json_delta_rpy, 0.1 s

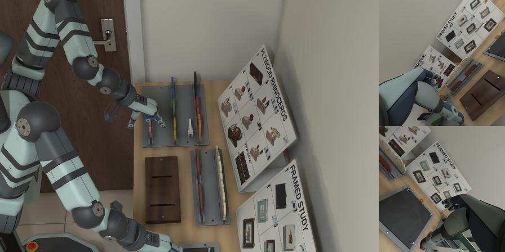R 454 -309 258, 0 0 -100, 100 0 0, 81, tips 13 -10 103, 18 89 104, 3 90 105, -11 90 102. L 435 85 296, 0 0 -100, -100 0 0, 61, tips 13 11 103, 13 -89 104, 5 -37 65, -9 -33 59. Base. Camera 473 -968 1522, 5 65 -76, 100 -7 1

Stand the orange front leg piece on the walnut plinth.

{"left": {"position": {"x": 2.2, "y": 2.7, "z": -2.5}, "grip": 0.71, "thumb": {"thumb_x": 0.1, "thumb_y": -2.7, "thumb_z": 0.9}, "index": {"index_x": -0.1, "index_y": 3.2, "index_z": 0.7}}}
